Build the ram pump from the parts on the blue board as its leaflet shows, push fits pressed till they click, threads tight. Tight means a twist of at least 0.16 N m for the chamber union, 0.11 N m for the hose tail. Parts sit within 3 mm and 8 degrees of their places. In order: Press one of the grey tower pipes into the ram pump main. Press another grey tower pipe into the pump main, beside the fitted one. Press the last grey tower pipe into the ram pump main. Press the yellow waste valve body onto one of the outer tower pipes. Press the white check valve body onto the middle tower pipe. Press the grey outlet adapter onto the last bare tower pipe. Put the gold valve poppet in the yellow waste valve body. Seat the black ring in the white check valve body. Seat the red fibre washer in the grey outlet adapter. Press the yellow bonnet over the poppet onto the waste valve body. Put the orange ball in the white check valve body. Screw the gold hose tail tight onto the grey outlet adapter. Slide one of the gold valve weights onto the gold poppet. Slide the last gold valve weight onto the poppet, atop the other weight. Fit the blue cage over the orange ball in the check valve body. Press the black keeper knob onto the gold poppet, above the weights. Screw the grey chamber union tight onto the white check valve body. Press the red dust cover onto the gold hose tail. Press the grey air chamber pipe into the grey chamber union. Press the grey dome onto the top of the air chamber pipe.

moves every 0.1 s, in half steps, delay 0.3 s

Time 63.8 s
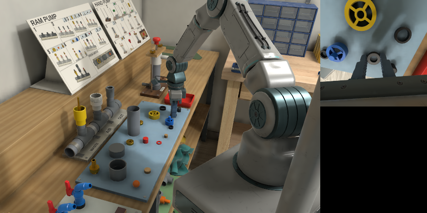C528 R519659525500600500496500600027e550533477

R424438469498504500500
R405438464498506500500
R401442463500506500500
R402444461500506500500
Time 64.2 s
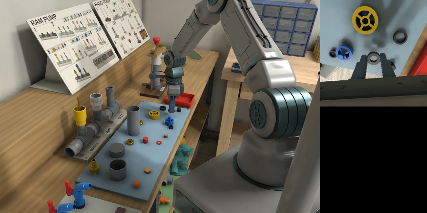C528 R512649523500600500497500600027e546526472

R400448461500506500500
R400448461
R400448461500504500500
R400446461500506500500
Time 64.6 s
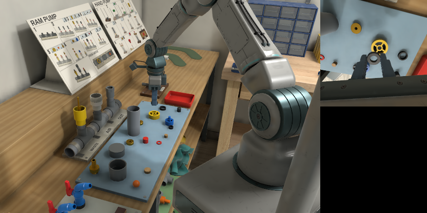C528 R493638515500600499501501600027e536521464

R397446462500506500500
R399448463500504500500
R400450461500504500500
R400454461500506500500
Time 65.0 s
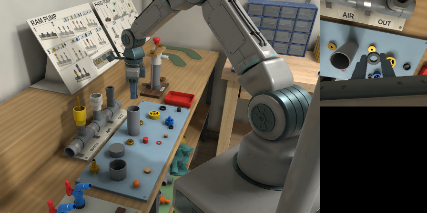C528 R472627507500600500505500600027e527520457

R404464461500506500500
R424488471
R450510482500502502500
R477514494
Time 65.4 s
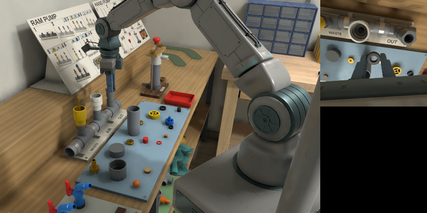C528 R452617499501600500508500600027e516524452

hold
R500500500
hold
hold
